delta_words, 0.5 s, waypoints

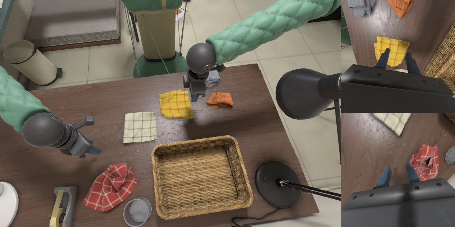R -290 623 137, 19 98 0, 74 -14 -65, 40. L 84 608 347, 0 100 0, 9 0 -100, 43. Base. Camera 740, -1 92 40, 100 1 0

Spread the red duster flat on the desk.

R left 17 up 5 near 64 tipaway 3 cw 25 tipleft 6 open 3 L right 0 tipaway 0
